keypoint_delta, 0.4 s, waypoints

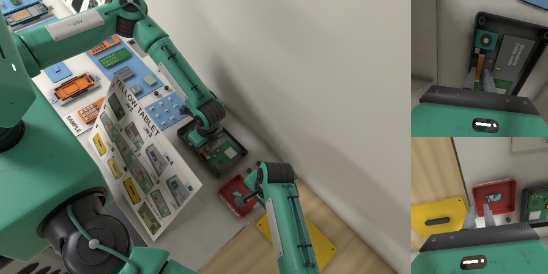R 248 868 268, -1 100 -1, -66 0 75, 20. L 93 911 468, 0 100 -1, 74 0 67, 19. Base. Camera 948, 10 87 49, 99 -11 0

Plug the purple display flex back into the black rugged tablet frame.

R500500500 L471469566497499504505499497 B500500500
